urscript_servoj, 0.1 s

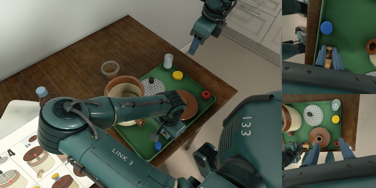R joints 142 40 -121 120 -63 74 -124, 387 -150 261, 17 2 -98, 18 -98 1, 50. L joints 101 19 -121 125 82 -62 16, 299 54 21, 1 0 -100, 100 0 1, 14. Torso joints 298. Base. Camera 123 305 707, 44 -36 -82, -65 -76 -2
servoj([2.4744, 0.7031, -2.1086, 2.0868, -1.0915, 1.2867, -2.1570]) # right
rq_move(138) # right
servoj([1.7701, 0.3304, -2.1058, 2.1842, 1.4385, -1.0848, 0.2721]) # left
rq_move(222) # left
set_torso([0.298])
set_base([0.000, 0.000, 0.0000])

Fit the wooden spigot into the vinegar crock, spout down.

servoj([1.7863, 0.3373, -2.0910, 2.1935, 1.4607, -1.0950, 0.2661]) # left
rq_move(255) # left
